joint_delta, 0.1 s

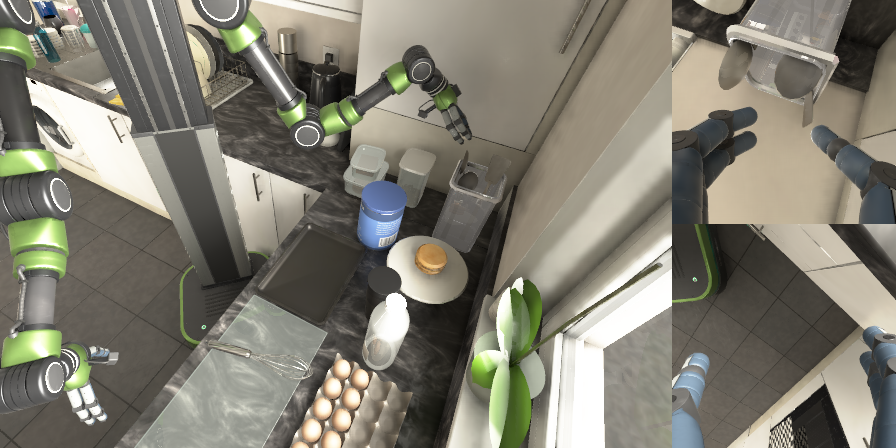R joints 0 39 37 0 -116 0, 600 -220 36, 0 0 -100, 100 0 0, 126, tips 0 -75 146, 12 74 147, -12 74 147. L joints 76 22 107 -3 -80 -99, 312 804 340, 71 36 -61, -63 72 -30, 46, tips 0 32 145, 12 -31 147, -12 -31 147. Torso joints 816. Camera 985 186 873, -63 23 -75, 30 95 4

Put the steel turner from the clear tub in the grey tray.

L506536392537619480501t500500500i500499500m500499500
